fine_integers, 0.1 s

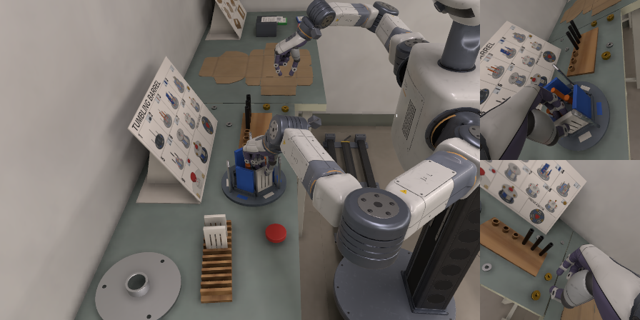R 441 -352 174, 1 0 -100, 100 0 1, 12, tips 15 28 124, 15 66 126, 7 43 74, -10 40 66, -21 39 59. L 498 76 97, 3 -1 -100, -63 78 -3, 14, tips 15 -33 124, 24 -61 125, 7 -61 125, -10 -41 59, -22 -41 53. Base. Camera 455 856 771, 11 -77 -63, -99 -10 -5
44111,-35157,17410,22138,22199,42,1152,1500,2804,12421,1538,6582,12553,667,4331,7421,-1021,4013,6592,-2119,3922,5908,49847,7574,9683,-10409,29353,-335,1361,1520,-3256,12422,2385,-6103,12519,681,-6129,12514,-950,-4090,5922,-2227,-4090,5310,0,0,0

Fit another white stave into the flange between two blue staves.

44109,-35150,17403,22110,22227,22,1126,1506,2768,12421,1523,6511,12548,663,4331,7389,-1030,4069,6554,-2141,3988,5837,50056,7791,11583,-10409,29347,-339,1696,1518,-3080,12429,2390,-6275,12527,607,-6297,12526,-952,-4043,6380,-2126,-3936,5777,0,5,0
